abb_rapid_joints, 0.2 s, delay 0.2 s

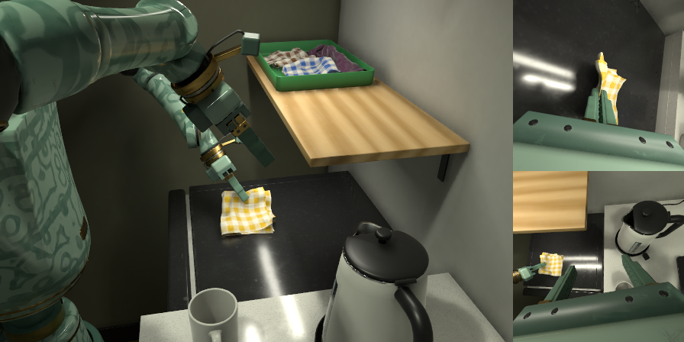R joints 144 48 -121 124 -111 74 44, 464 -188 398, 56 10 -82, 17 -99 0, 82. L joints 82 51 -116 102 50 -26 -87, 513 200 59, 50 -41 -77, -3 -89 45, 3. Torso joints 405. Base. Camera 348 -768 679, 18 86 -48, 98 -21 -1
T_ROB_R: MoveAbsJ [144.4,48.2,-120.9,124.5,-110.6,74.5,44.2], vmax, fine, tool0;
T_ROB_R: g_MoveTo 81.5;
T_ROB_L: MoveAbsJ [82.4,51.5,-115.6,101.6,49.8,-25.5,-86.8], vmax, fine, tool0;
T_ROB_L: g_MoveTo 2.9;
Set_torso [404.6];
Set_base [0.0,0.0,0.0];

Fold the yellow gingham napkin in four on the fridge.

T_ROB_L: MoveAbsJ [80.2,52.1,-118.1,96.1,48.2,-18.0,-91.3], vmax, fine, tool0;
T_ROB_L: g_MoveTo 4.5;
Set_base [0.2,0.0,0.0];
